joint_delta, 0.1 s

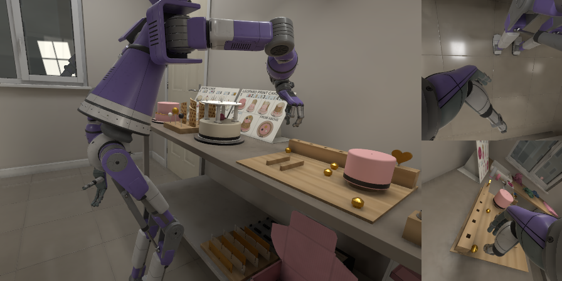R joints 118 37 -116 82 77 -99 145, 534 -304 942, -1 0 -100, -18 -98 0, 30, tips 15 24 124, 24 69 126, 6 70 125, -10 40 66. L joints -20 18 -2 51 65 -43 -14, -192 225 534, -69 -60 -40, -40 -14 91, 96, tips 15 12 123, 21 -106 124, 4 -106 125, -13 -107 122. Torso joints 461. Base. Camera -303 -889 1079, 56 79 -24, 82 -57 6

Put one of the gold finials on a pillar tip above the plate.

R446480486464479549513499t500500500i500500500r500500500 L501500500497501500498500
